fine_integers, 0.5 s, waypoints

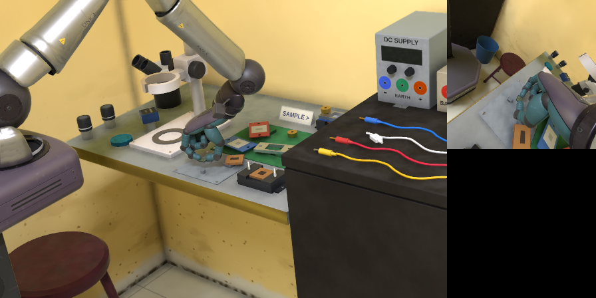R 487 -61 20, -2 6 -100, -31 95 7, 5, tips 18 31 107, 19 56 109, 6 44 64, -10 41 57, -22 41 52. Camera -593 -1151 742, 66 63 -41, 64 -76 -13
48683,-6073,2017,5001,-30901,-1022,472,1773,3053,10663,1864,5626,10883,600,4424,6419,-1044,4132,5745,-2188,4139,5227

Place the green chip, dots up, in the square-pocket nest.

48720,-7135,4177,3217,-31166,-1026,0,1773,3297,10471,1910,5148,10617,601,4434,6423,-1062,4152,5734,-2127,4058,5273
